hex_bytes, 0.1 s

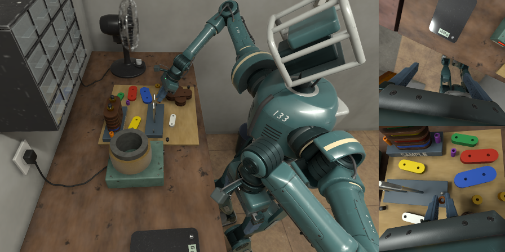R -96 769 915, -48 86 -15, -30 0 96, 16. L 158 569 274, 0 100 1, -30 -1 95, 110. Base. Camera 1747, 5 72 69, 100 -6 0

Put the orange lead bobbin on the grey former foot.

8207FD81A800800800FFF800800800800800800000800800800
